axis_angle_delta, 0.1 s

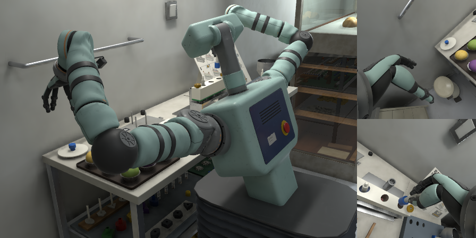R 461 -436 264, 0 0 -100, 97 -25 0, 6, tips 13 29 104, 19 45 105, 5 49 105. L 419 421 273, 0 0 -100, -100 -9 0, 81, tips 13 10 103, 18 -89 104, 3 -90 105. Base. Camera -380 952 592, 57 -74 -37, -80 -60 -4

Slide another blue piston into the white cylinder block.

right position: 0.5 3.2 -2.2; rotation: 0.22 -0.05 0.97 2.0; gripper: 0.0; thumb: -0.1 1.2 -0.4; index: -0.1 -0.4 -0.1; middle: -0.1 -0.8 -0.3
left position: 0.0 0.0 0.0
base: 0.0 0.0 0.0
